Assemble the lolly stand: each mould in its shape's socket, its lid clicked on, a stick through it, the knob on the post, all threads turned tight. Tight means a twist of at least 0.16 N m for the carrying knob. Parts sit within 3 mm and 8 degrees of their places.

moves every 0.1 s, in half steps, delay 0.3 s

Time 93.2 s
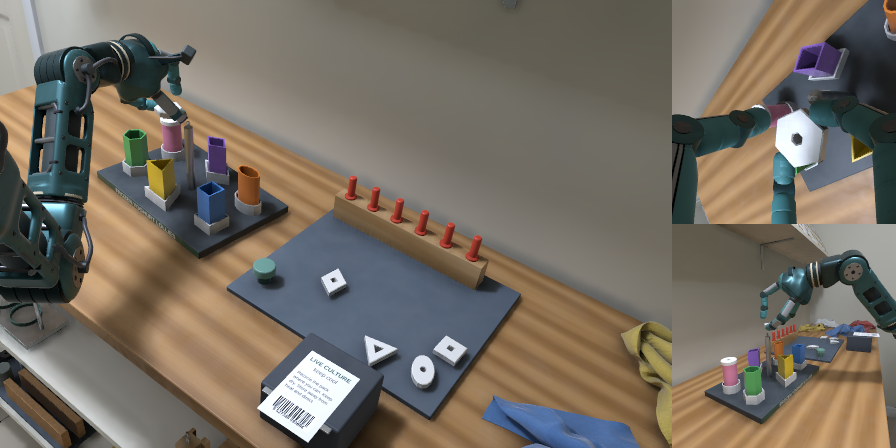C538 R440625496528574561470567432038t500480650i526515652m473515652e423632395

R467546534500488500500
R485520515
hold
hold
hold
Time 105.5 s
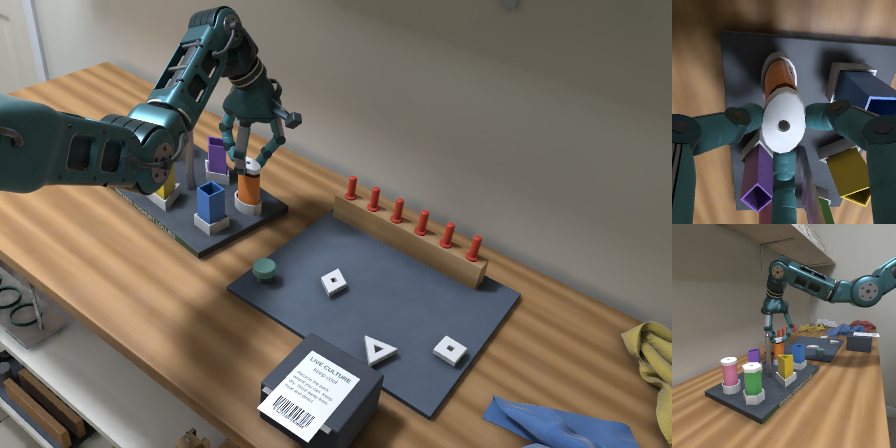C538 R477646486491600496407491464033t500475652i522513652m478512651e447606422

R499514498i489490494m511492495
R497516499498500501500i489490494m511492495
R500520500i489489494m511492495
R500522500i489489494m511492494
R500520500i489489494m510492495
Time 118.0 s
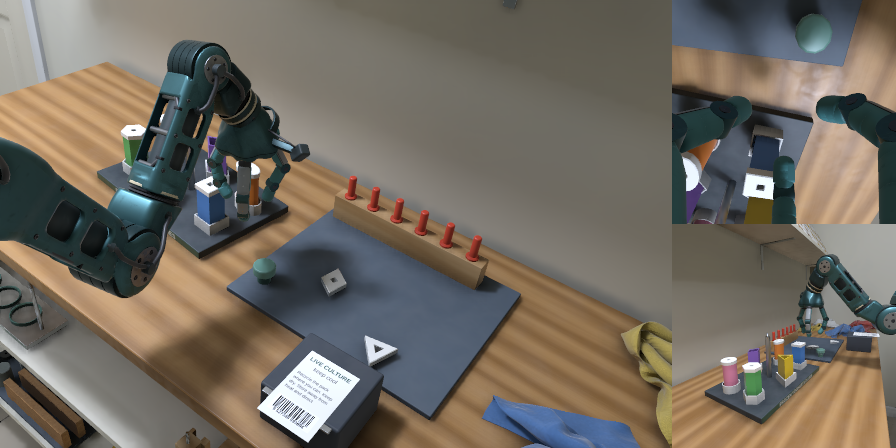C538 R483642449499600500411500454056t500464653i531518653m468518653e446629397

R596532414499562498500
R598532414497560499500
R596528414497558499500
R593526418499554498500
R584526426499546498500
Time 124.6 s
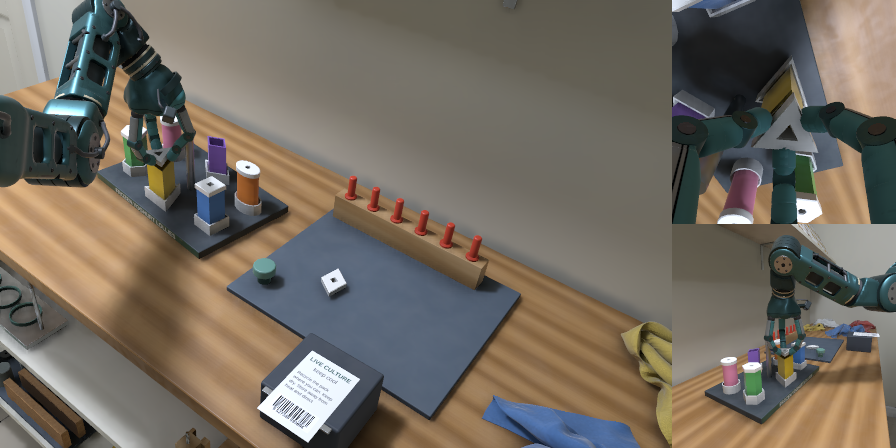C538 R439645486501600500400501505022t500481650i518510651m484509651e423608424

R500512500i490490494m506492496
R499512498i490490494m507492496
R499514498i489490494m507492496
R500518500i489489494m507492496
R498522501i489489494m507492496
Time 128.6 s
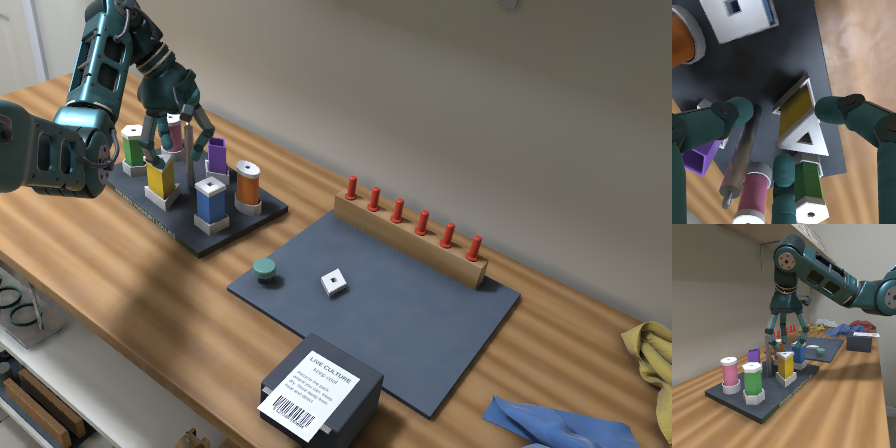C538 R448642481502600501400502499053t500465652i530518653m470517653e427611422

R623506442496510502500
R614516426498510501500
R607522414500510500500
R605532415501512497500
R606542423499514498500
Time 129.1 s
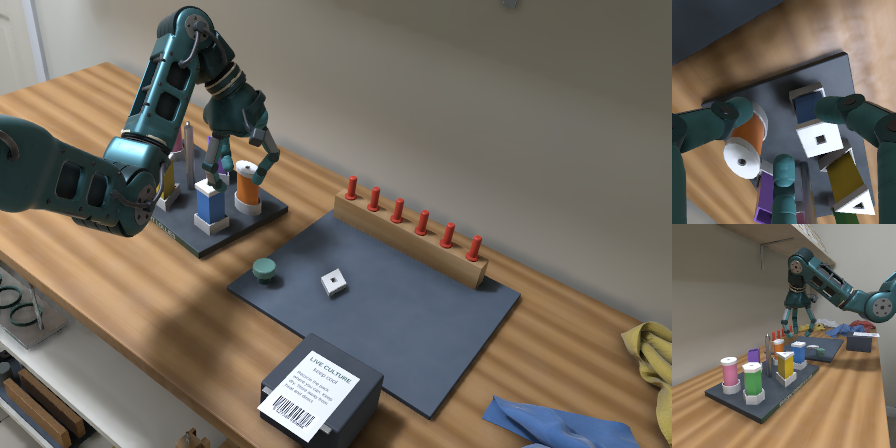C538 R478641465500600500400500506053t500465652i530518653m470517653e442617413

R606548434500514500500
R603552442500514500500
R589548450499512498500
R571538458499512498500
R542522475
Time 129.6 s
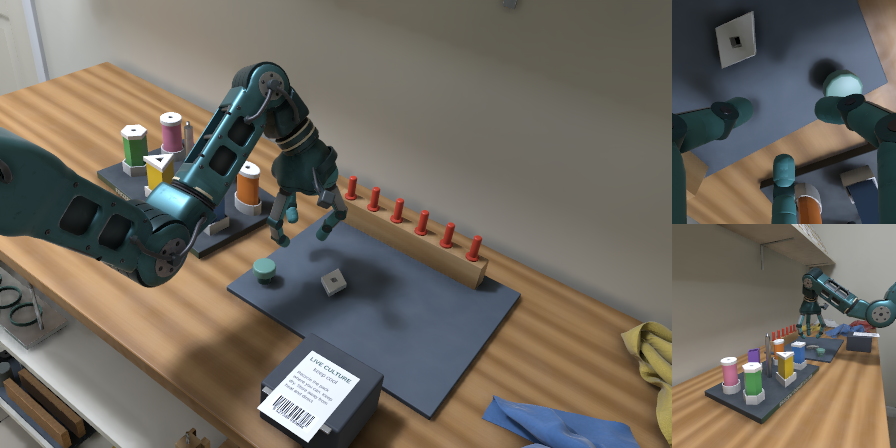C538 R505651444499600500402499518053t500465652i530518653m470517653e455624400

hold
hold
R498500501
hold
R501510502
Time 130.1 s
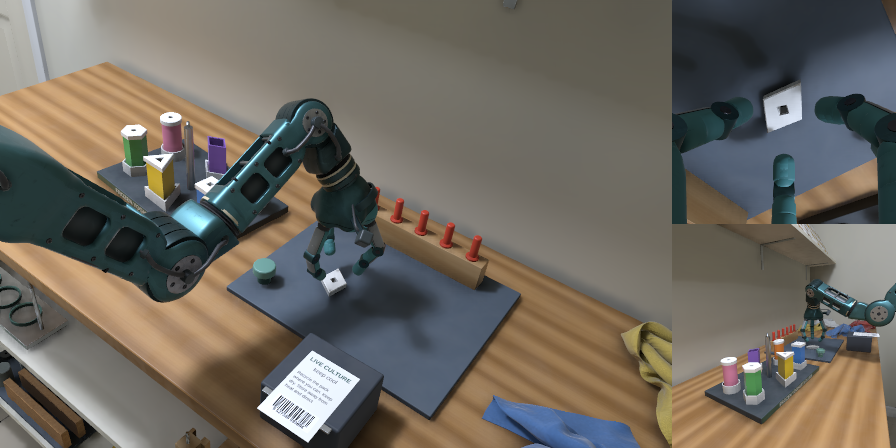C538 R518658437500600500403500524053t500465652i530518653m470517653e461624395

R502522504500502500500
R501534502
R500540500
R500534500
R500524500
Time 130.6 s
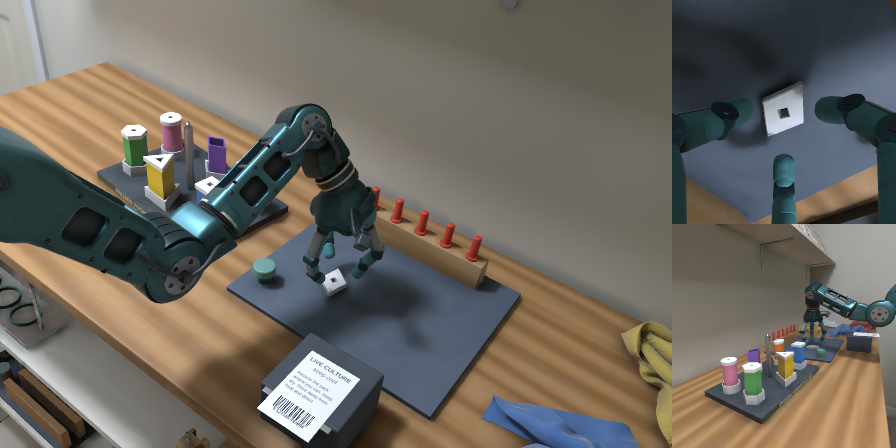C538 R518661437500600500403500525053t500465652i530518653m470517653e460625394

R500514500
hold
hold
hold
Rt500503501i496498500m504498500
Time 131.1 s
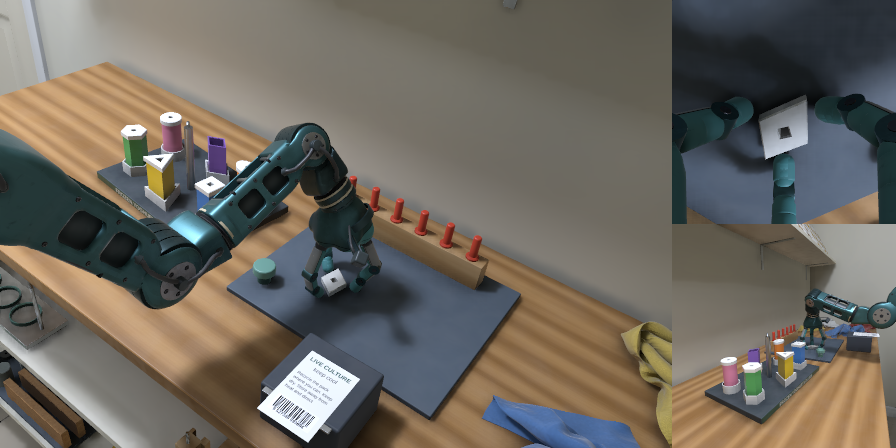C538 R518668437500600500403500525053t500465652i530518653m470517653e459626393

Rt500509501i491495500m509495500
Rt500511500i490494500m510494500
Rt500503499i496497499m504497499
Rt500505498i492496497m508496497
Rt500509496i488493494m512493494
R497488503500498500500i489494495m511494495
R491462510500494500500i490494496
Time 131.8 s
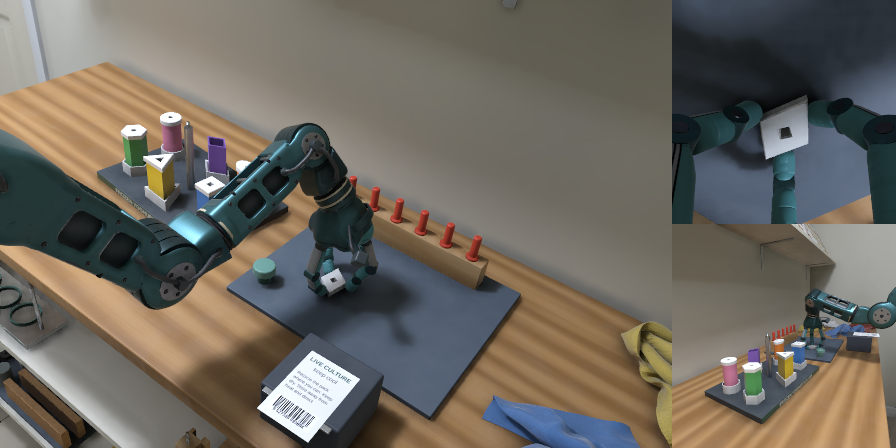C538 R518668437500600500403500525039t500472653i524514653m476514653e459626393

R479440527500488500500
R458430553500476500500i491494496m509494496
R439430579500464500500
R427436593500458500500
R423440599500454500500
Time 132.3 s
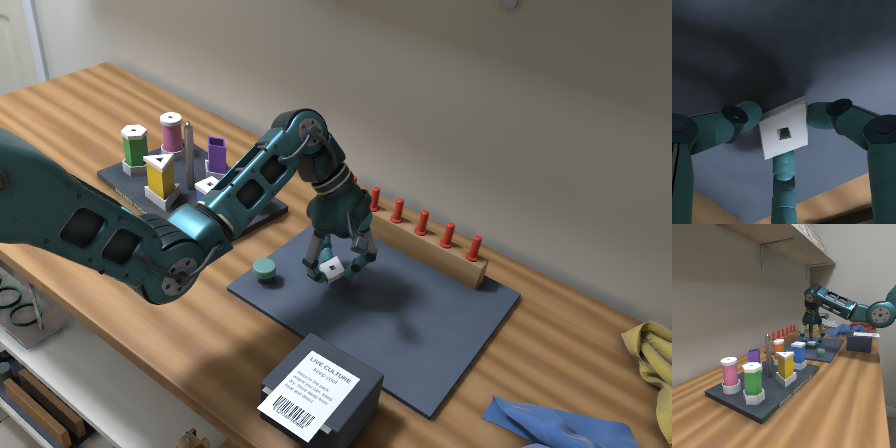C538 R516661440500600500402500521036t500472652i523513652m478513652e459625395

R423442599500452500500
R421448600501452502500
R418462601501454502500
R415476605501454502500
R413490606503456501500
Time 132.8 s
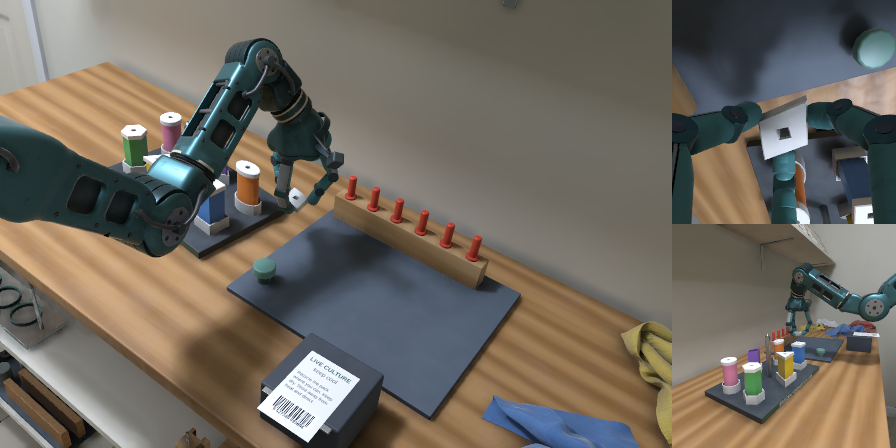C538 R498644464501600499402501482036t500472652i523513652m478513652e454617409

R412502604502458499500i491493496m509494496
R412512599502462499500i491493496m508494496
R418518588503466501500i491493496m508494496
R430520570503474501500i491493496m508493496
R449518548503482501500i491493496m508493496
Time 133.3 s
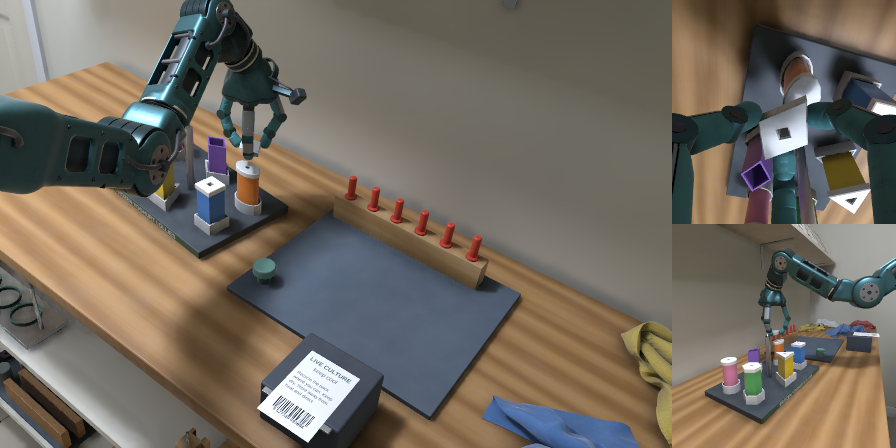C538 R476639491501600499417500444036t500472652i523513652m478513652e445606423

R475510524i491493496m508493496
R496502506i492493496m508493497
Ri492493496m508493497
Ri492493496m508493497
Ri492493496m508493496
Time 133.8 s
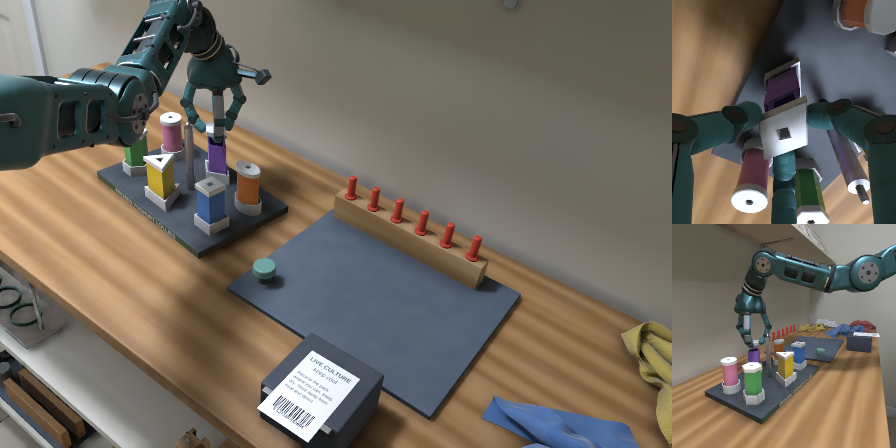C538 R460643508500600500431500428036t500472652i523513652m478513652e438595431

Rt500509497i491492496m509492496
R500504500500498500500t500512495i488490494m512491494
R500508500500496500500i488490494m512490494
R499512498i488490494m512490494
R500512500502498499500t500512496i488490494m512490494
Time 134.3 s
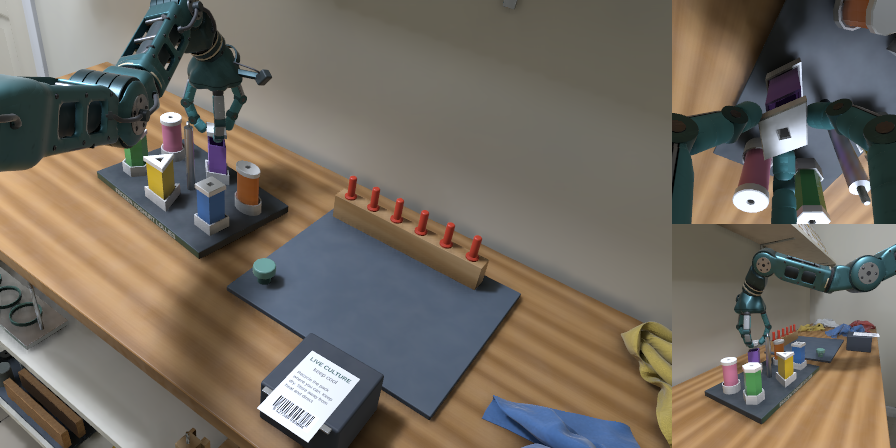C538 R461643508500600500431500428036t500472652i523513652m478513652e438595430

R500512500i488490494m512490494
R500510500i488490494m512490494
R500512500i488490494m512490494
R500512500i488490494m512490494
R500512500i488490494m511490494
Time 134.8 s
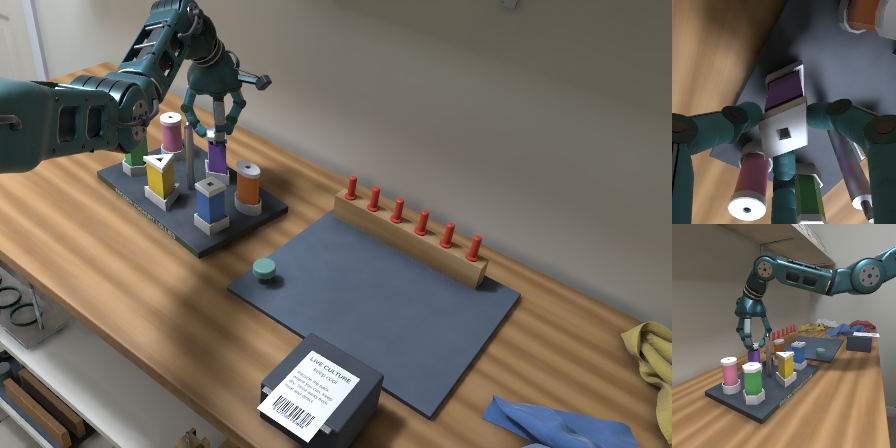C538 R460646508500600501432501426036t500472652i522513652m478513652e438597430

R500512500i488490494m511490494
R499514498i488490494m511490494
R499518498i489490495m511490495
R500522500i489490495m511490495
R500524500i489489495m511490495
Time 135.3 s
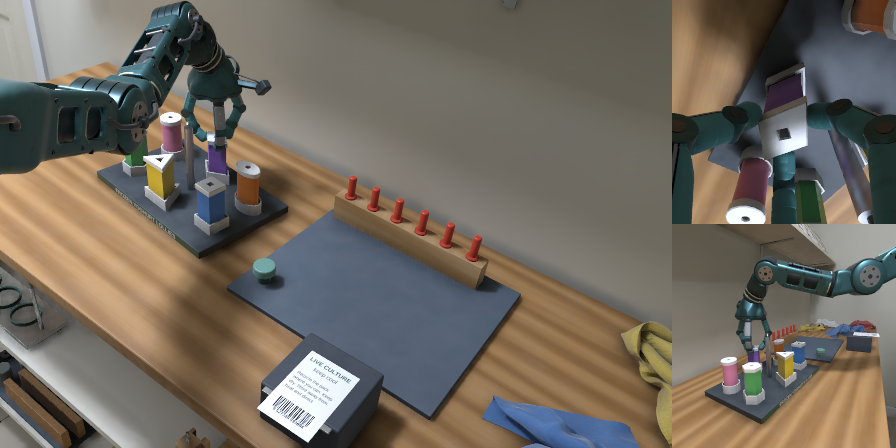C538 R460648508501600502432502426036t500472652i522513651m478513651e438597429

Ri489489495m511490495
Ri489489495m511490495
Ri489489495m510490495
Rt500510496i491491496m509491496
R500512500t500504499i496496499m504496499
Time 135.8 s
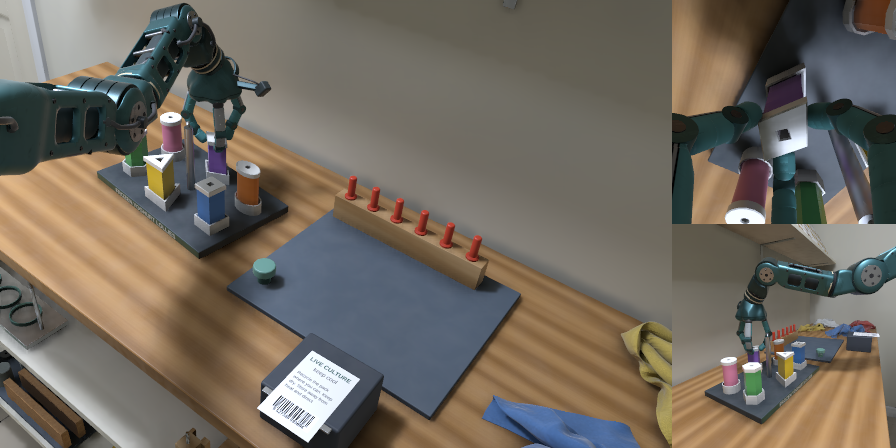C538 R460648508501600502432502426035t500472652i522513651m478512651e438597429

R500504500500500500500t500499500i500500501m500500501
R500500500t500499500i501500500m499501500
R500498500t500499500i501501500m499501500
R502484499t500498499i502501499m498501499
R505466498t500496500i504502500m496503500
R523460492502502499500t500495500i505503500m494503500
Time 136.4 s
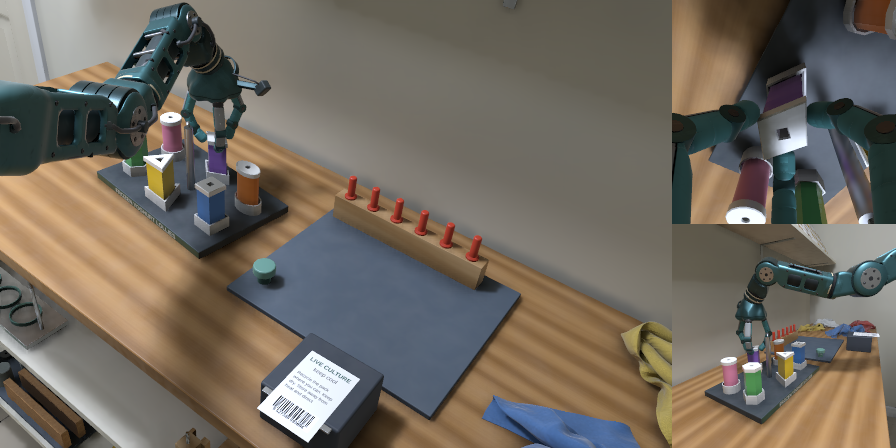C538 R460648508501600502432503426039t500470652i524514652m477513652e438599429

R545466483501506497500t500497501
R577478471501512497500i503502501
R606488462503516497500
R621498458505518496500
R625502456504518494500
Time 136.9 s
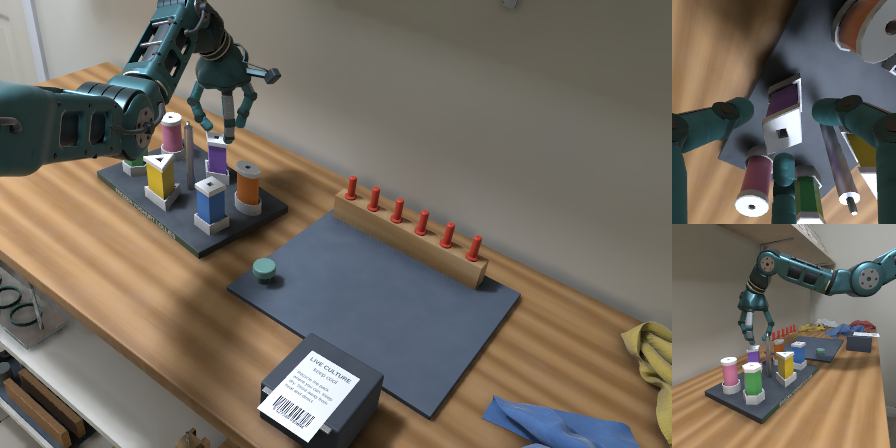C538 R467640506503600503430504428050t500465652i529517652m471517652e440599428

R623502457504518494500
R621502458504518494500
R618502460504518494500m499500501
R614502461502518495500
R599502466502516495500
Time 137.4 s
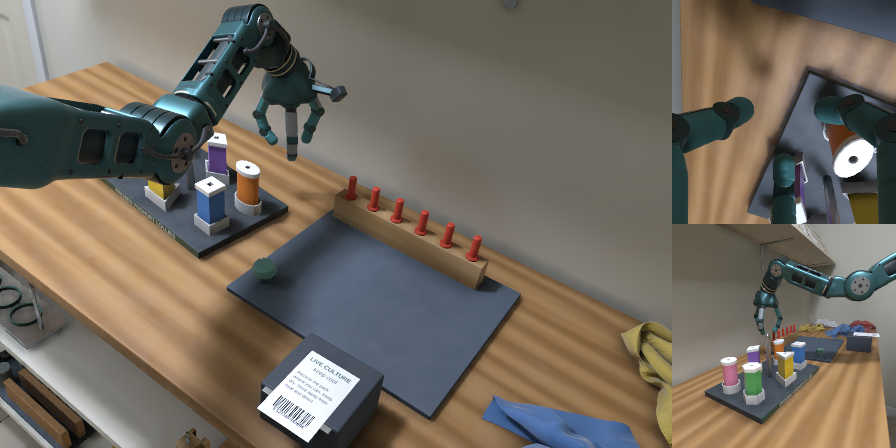C538 R499640494507600506420510441052t500466653i530517653m471517652e454602422

R578502473500512496500
R546502484501508497500
hold
R500500500
hold
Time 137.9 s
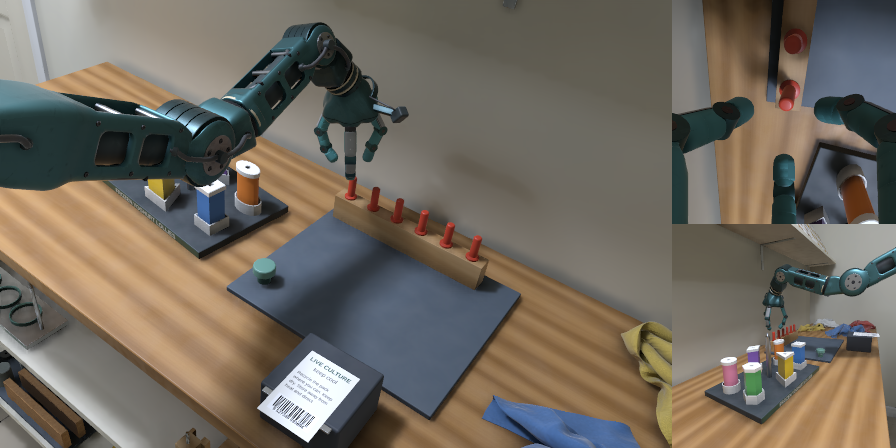C538 R525640485512599506413513453053t500466653i530517653m470517653e466598418

Rt500503500i498499500m502499500
Rt500508500i493496500m507496500
Rt500513500i489494500m511494500
Rt500503499i497499499m503498499
Rt500506498i493496497m507496497
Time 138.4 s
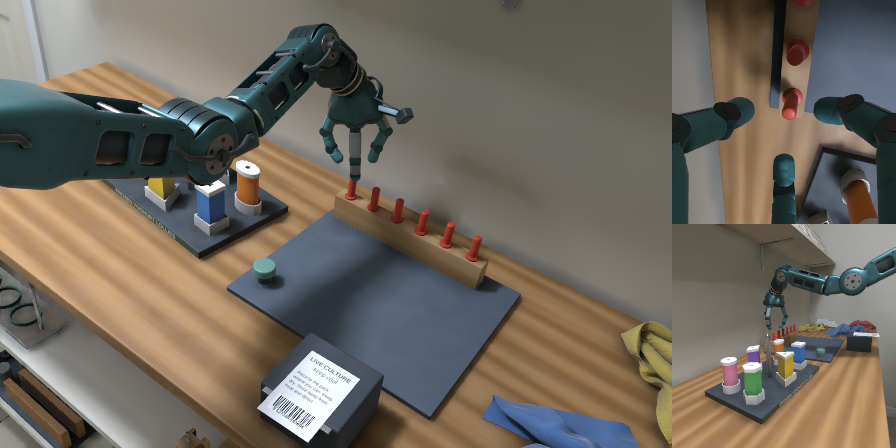C538 R525640485512599507412514454050t500467653i529517653m471517653e467597418

Rt500503500i497498500m504498500
Rt500504499i496498499m504498499
Rt500506498i493496497m507496497
Rt500501501i499499501m501499501
Rt500501500i498499500m502499500
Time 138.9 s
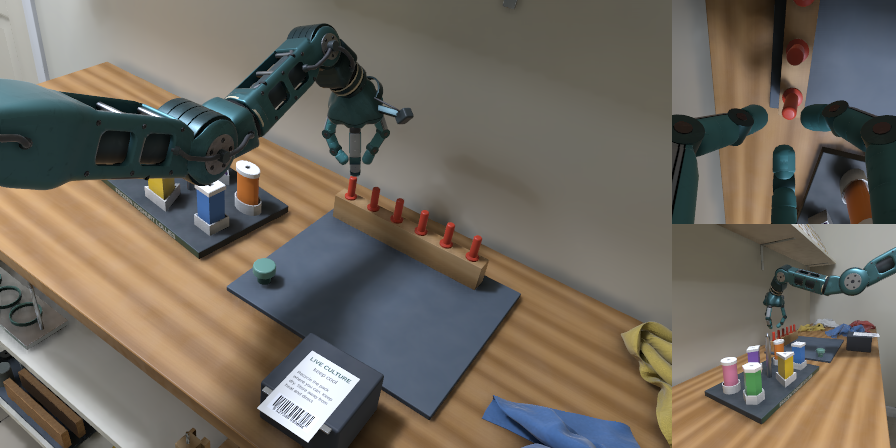C538 R525640485512599507412514454029t500478652i520511652m480511652e467597418

Rt500497501i504502502m497502502
Rt500499501i501501501m499501501
Rt500499501
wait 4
R499512498
R499526498
R499538498
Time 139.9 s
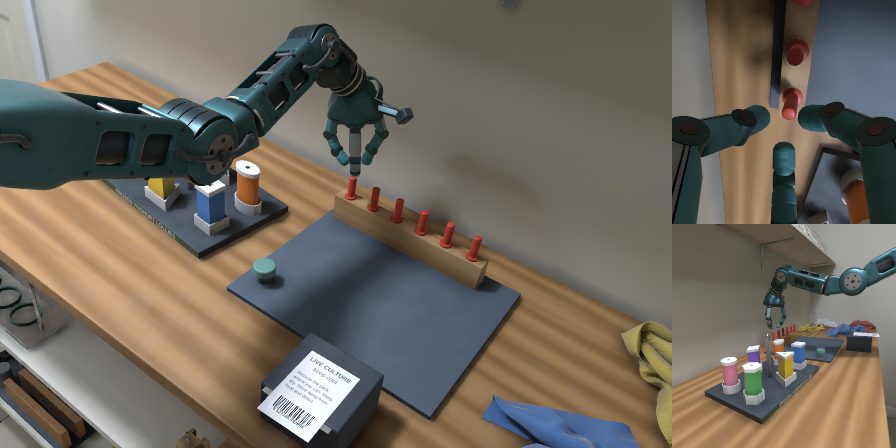C538 R525640485512599507412514454026t500479653i518511652m482511653e467597418

R500540500
R500534500
R500524500
R500514500
hold
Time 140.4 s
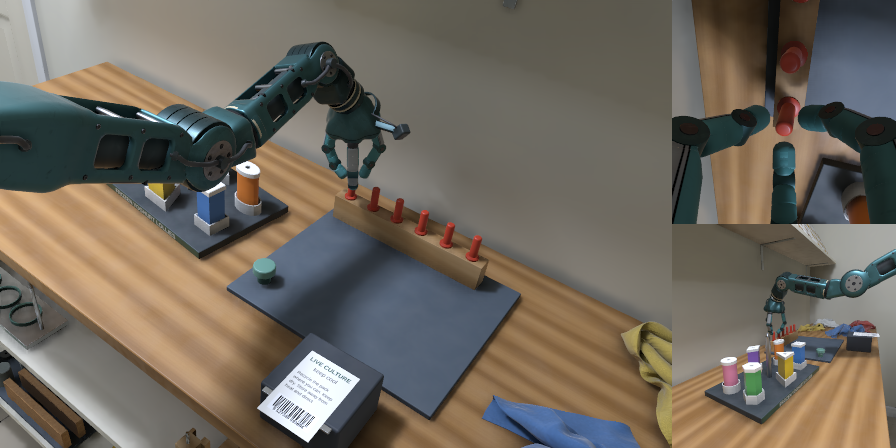C538 R525648484512599506412514454026t500479653i518511652m482511653e467599417

hold
Rt500502500i499499500m502499500
Rt500505500i496498500m505497500
Rt500505500
Rt500505500i496498500m505497500
Rt500505500i496498500m505497500
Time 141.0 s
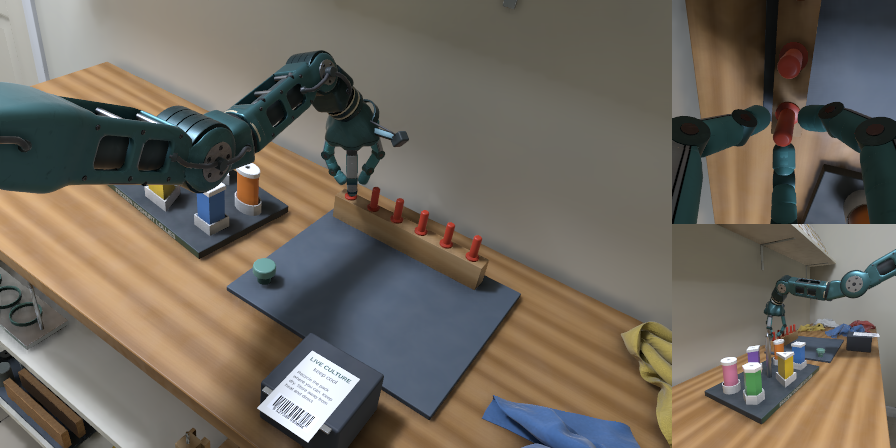C538 R525651484512599507412514454024t500480653i518510652m482510653e467600417

Rt500505500i496498500m505497500
Rt500505500i496497500m505497500
Rt500502499i498499499m503498498
Rt500506497i493496496m508495495
Rt500510494i488493492m513492491
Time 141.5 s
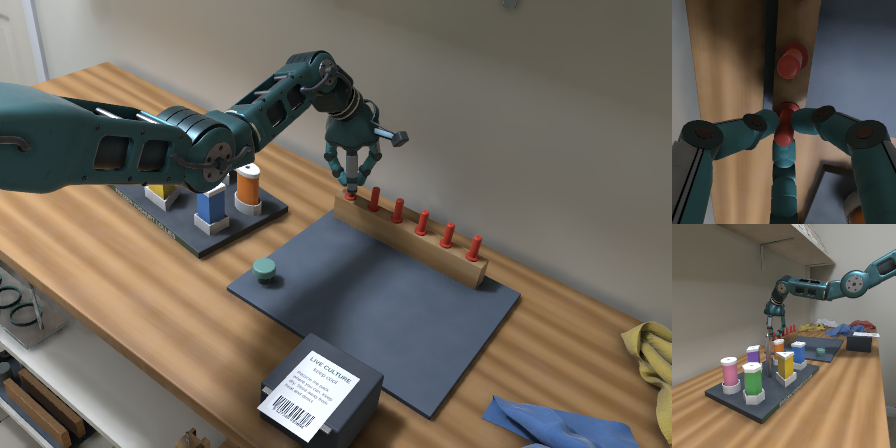C538 R525651484512599507412514454011t500487653i513508653m488507654e467600417

R500498500t500511494i486492492m515492491
R500478500
R500450500
R498428501
R492422501
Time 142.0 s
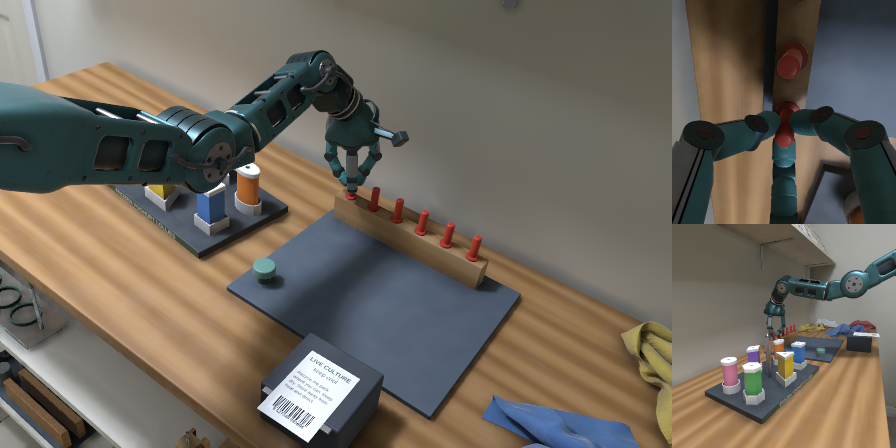C538 R525650484512599506412514454009t500488652i512507652m490506652e467600417

R465430511
R433444523498502501500
R406458535
R391466539
R382474540499502498500
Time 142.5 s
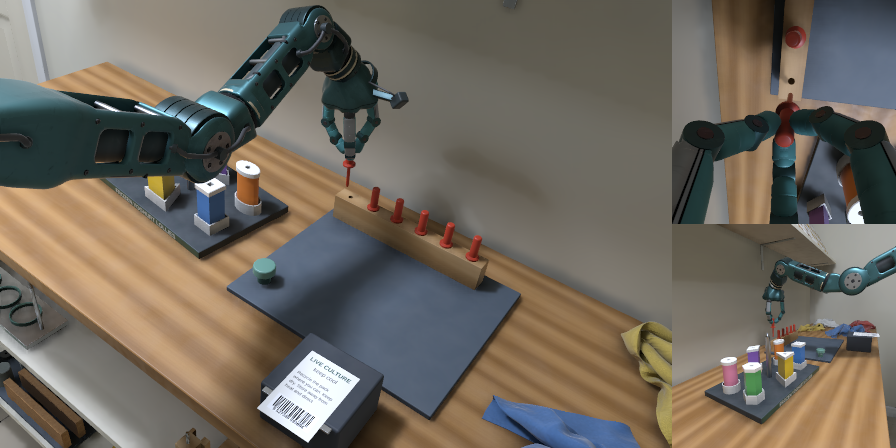C538 R520633486512599507412514454008t500488652i512507652m490506652e466597419

R384478540500504500500
R384480540
R384480540498502501500
R386486539
R392494536500498500500
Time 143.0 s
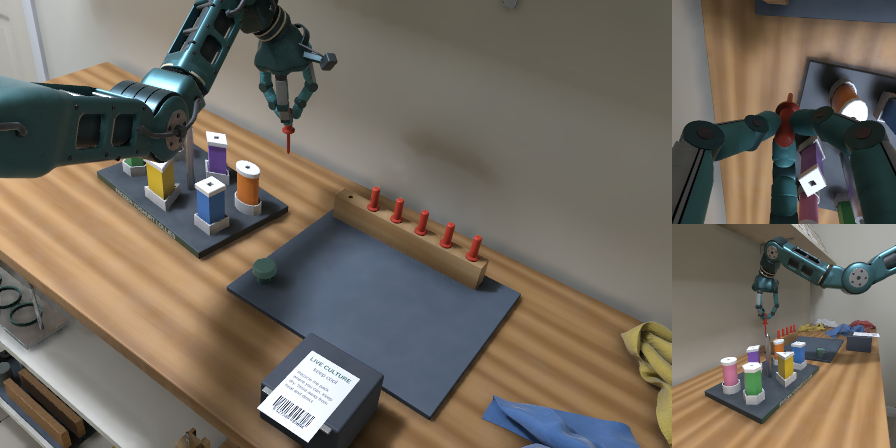C538 R491625497513599506411514456008t500488652i512507652m490506652e451597427

R407504532500496500500
R428512525501496502500
R458510514
hold
hold
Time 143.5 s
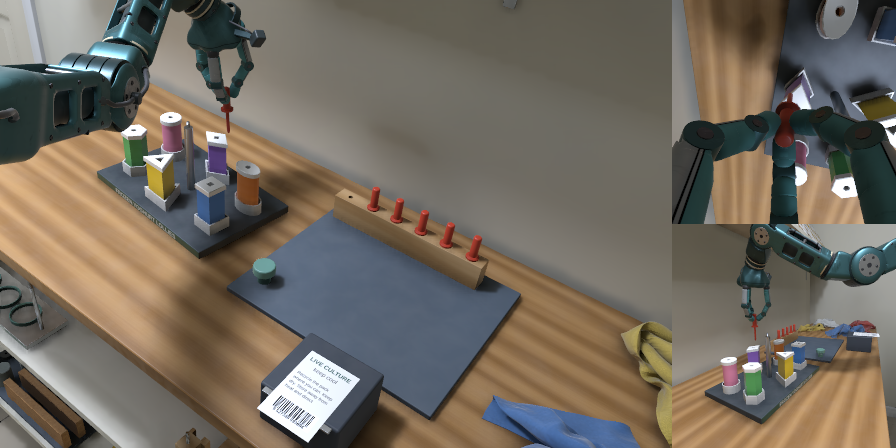C538 R464623506513599506412514455008t500488652i512507652m490506652e435591433

hold
hold
hold
R502504504497500503500
R502508505494500507500
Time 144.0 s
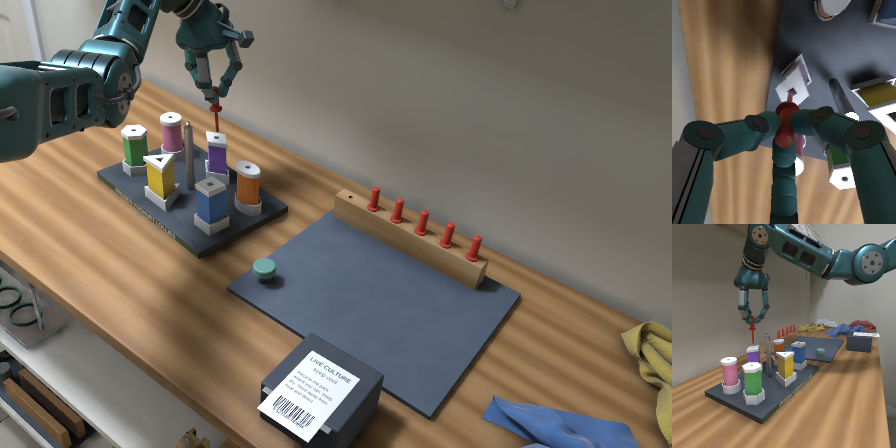C538 R460624508512599506412514454008t500488652i512507652m490506652e432590433

R503510503
R502514499
R500516500
R498518501
R498528501
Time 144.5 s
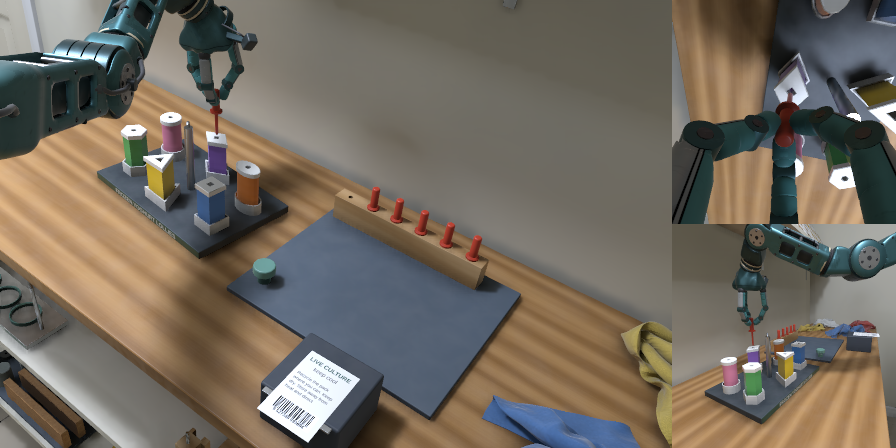C538 R461626508509600504412510454008t500488652i512507652m490506652e434587435

R499540498
R500542500
R500538500
R500528500
R499520498
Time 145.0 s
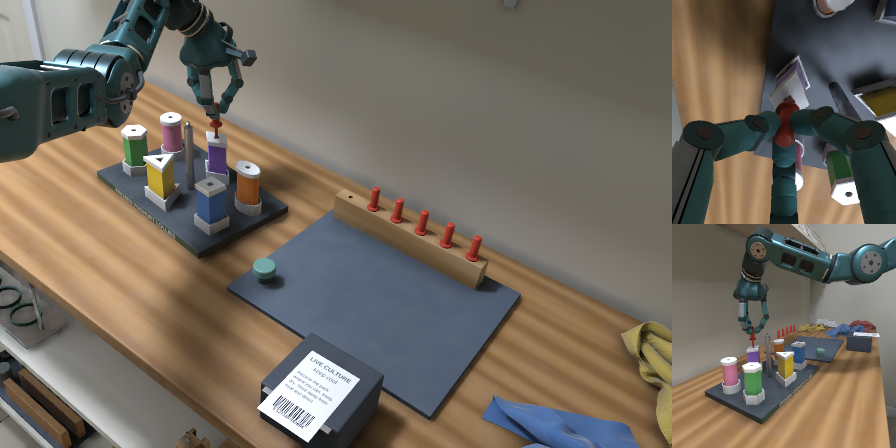C538 R460634508509599504412510454008t500488652i512507652m490506652e433590433

R500508500
hold
hold
Rt500507496i490494494m511495494
Rt500503499i496498498m504498498
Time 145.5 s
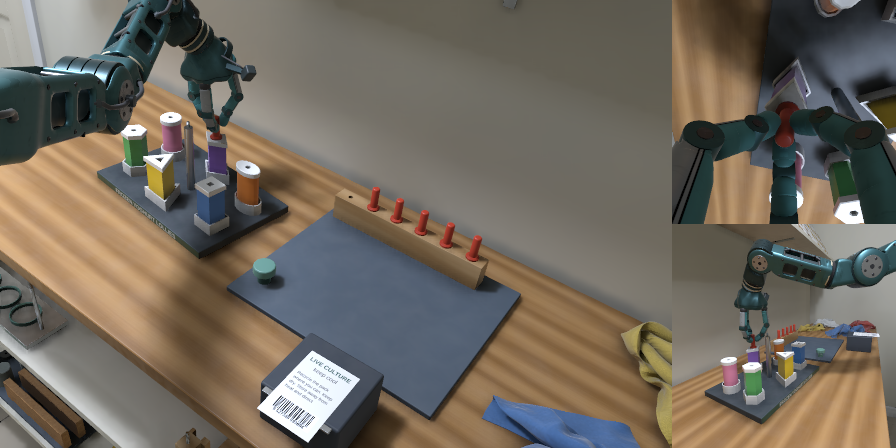C538 R460639508509599504412510454008t500488652i512507652m490506652e433592433

Rt500499500i501500500m499500500
Rt500499500i501501500m499501500
Rt500498500i502501500m498501500
Rt500498500i502501500m498501500
Rt500494500i505503500m494503500
Rt500494500
Ri503501500
hold
R500496500
R500474500
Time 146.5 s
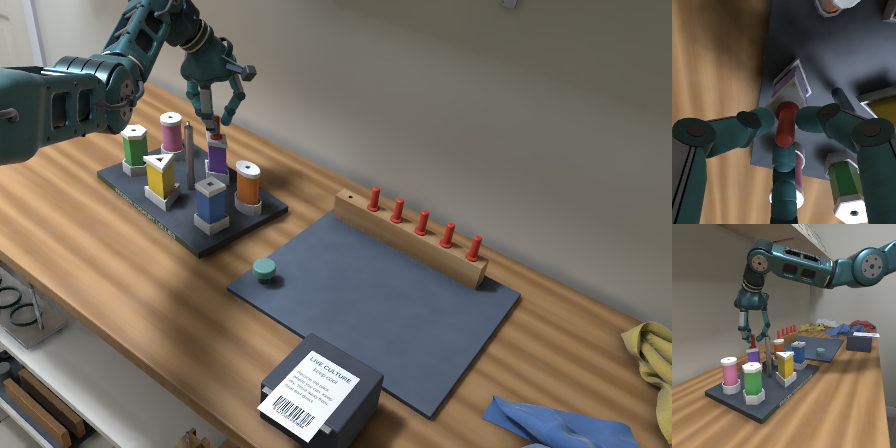C538 R460639508509599504412510454021t500481653i517510652m484509653e433592433

R504452498
R520450491500498500500
R543464483
R579484470500498500500
R608500457500496500500
